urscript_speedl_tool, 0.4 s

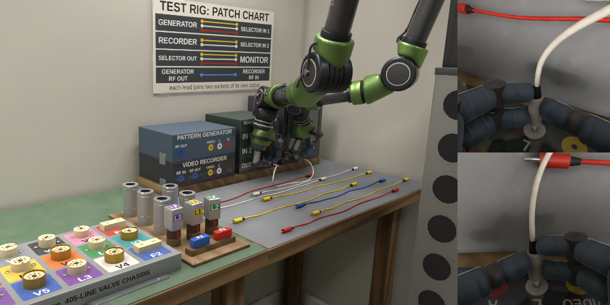R 270 365 1565, -6 99 9, -72 2 -70, 4, tips 0 -10 126, 12 10 130, -12 12 130. L 153 359 1460, 30 88 36, -70 46 -54, 4, tips 0 13 127, 12 -8 131, -12 -9 131. Base. Camera 413, 1 21 98, 100 -3 0

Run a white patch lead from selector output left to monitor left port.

speedl(in_tool([-0.016, 0.000, 0.000, 0.00, 0.00, 0.00]), a=5) # right
rq_move(255) # right
set_thumb([0.000, 0.000, 0.000]) # right
set_index([0.000, 0.000, 0.000]) # right
set_middle([0.000, 0.000, 0.000]) # right
speedl(in_tool([-0.015, -0.001, -0.001, 0.00, 0.00, 0.00]), a=5) # left
rq_move(255) # left
set_thumb([0.000, -0.007, -0.004]) # left
set_index([0.000, 0.004, -0.003]) # left
set_middle([0.000, 0.004, -0.004]) # left
set_base([0.000, 0.000, 0.000])
